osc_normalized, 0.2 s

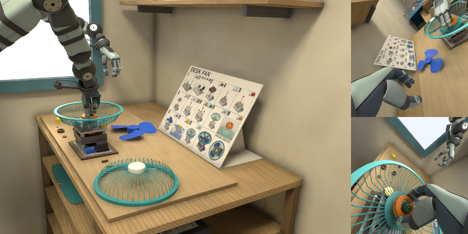R 440 -78 127, 0 1 -100, 50 86 1, 45, tips 13 10 104, 20 68 105, 5 67 105, -8 36 47. L 621 204 212, 0 0 -100, -49 87 0, 29, tips 12 -18 105, 20 -60 105, 5 -60 106, -8 -34 56. Base. Camera 118 -1154 469, 50 81 -30, 86 -52 4

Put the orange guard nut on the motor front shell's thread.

[-0.006, 0.002, 0.006, -0.011, 0.012, -0.540, 0.24, 0.000, 0.000, 0.000, 0.000, 0.000, 0.000, 0.000, 0.000, 0.000, 0.000, 0.000, 0.000, 0.002, -0.003, 0.000, 0.000, 0.000, 0.000, 0.29, 0.000, 0.000, 0.000, 0.000, 0.000, 0.000, 0.000, 0.000, 0.000, 0.000, 0.000, 0.000, 0.000, 0.000, 0.000]
